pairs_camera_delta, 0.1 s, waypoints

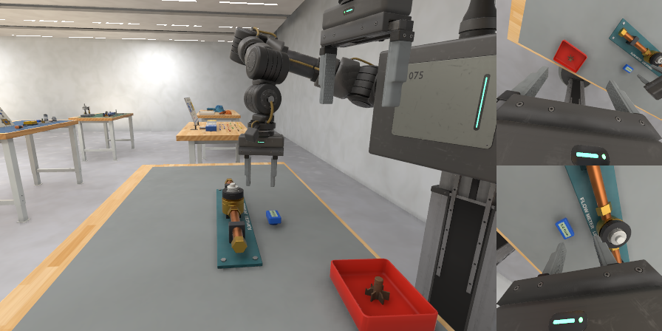R 32 41 730, -1 97 25, -100 -3 8, 52. L 150 -97 395, -1 97 24, -41 -23 88, 110. Base. Camera 331, 1 -97 -24

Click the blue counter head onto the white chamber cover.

R: position x=+21 y=+21 z=+0 rotation rx=-0.1 ry=-4.4 rz=-1.3 | L: position x=+0 y=+0 z=+0 | base forward=+0 left=+0 turn_left=+0.0
